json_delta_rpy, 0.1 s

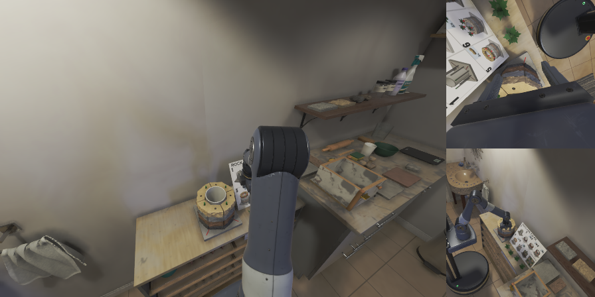R 439 -200 235, 1 0 -100, -97 23 -1, 86. Base. Camera 22 116 829, 77 -34 -54, -40 -92 0

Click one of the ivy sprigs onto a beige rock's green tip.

{"arm": {"position": {"x": -0.3, "y": -1.0, "z": -0.4}}}
